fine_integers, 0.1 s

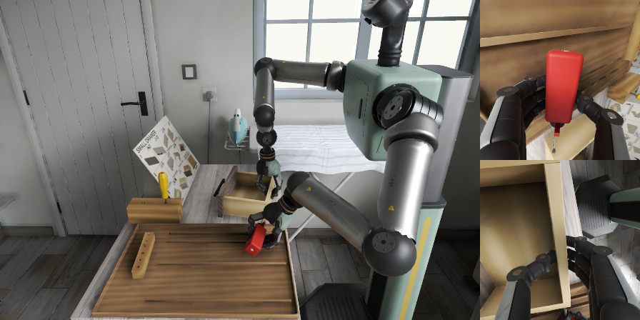R 396 -97 62, -7 1 -100, -97 22 7, 8, tips 0 -12 143, 23 13 146, 0 14 147, -23 14 147. L 451 164 51, 55 -12 -82, 80 -19 57, 35, tips 0 28 145, 23 -25 146, 0 -25 146, -23 -26 147. Base. Camera 483 1022 725, 2 -91 -42, -100 -2 -2
39562,-9665,6188,19308,-24192,-775,820,0,-1237,14316,2303,1319,14639,0,1353,14694,-2303,1408,14677,45131,16413,5073,20543,16339,5155,3545,0,2776,14467,2303,-2506,14644,0,-2539,14648,-2303,-2575,14680,0,0,0

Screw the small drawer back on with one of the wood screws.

39524,-9647,6023,19313,-24212,-754,0,0,1840,12426,2303,-596,13782,0,-768,13743,-2303,-616,13791,45093,16408,5129,20538,16336,5155,2078,0,-777,12795,2303,-573,14029,0,-598,14025,-2303,-529,14053,-2,-1,0
